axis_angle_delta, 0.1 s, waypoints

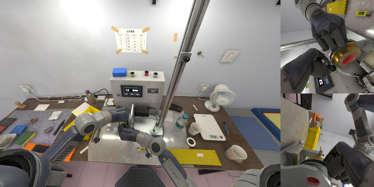R 360 120 952, 83 42 -37, -39 91 14, 0, tips 21 44 80, 18 42 122, 6 43 75, -10 40 66, -22 39 59. L 427 121 1010, 82 -1 -57, 6 100 7, 3, tips 11 -33 125, 20 -58 125, 6 -45 69, -10 -42 62, -21 -40 56. Base. Head 3 46. Camera 105 5 1504, 70 3 -71, 5 -100 0

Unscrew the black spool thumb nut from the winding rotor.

right position: 1.5 -0.4 -0.4; rotation: 0.08 -0.10 -0.99 0.9; thumb: 0.0 0.0 -0.1; index: 0.2 -0.7 -0.4; middle: 0.0 0.0 0.0; ring: 0.0 0.0 0.0; little: 0.0 0.0 0.0
left position: 0.2 0.0 -0.2; rotation: 0.55 0.75 -0.38 0.5; gripper: 0.0; thumb: 0.8 -1.2 -0.4; index: -0.2 1.0 -0.4; middle: 0.0 0.0 -0.1; ring: 0.0 0.0 0.0; little: 0.0 0.0 0.0
base: 0.0 0.0 0.0
head: 1.0 0.1
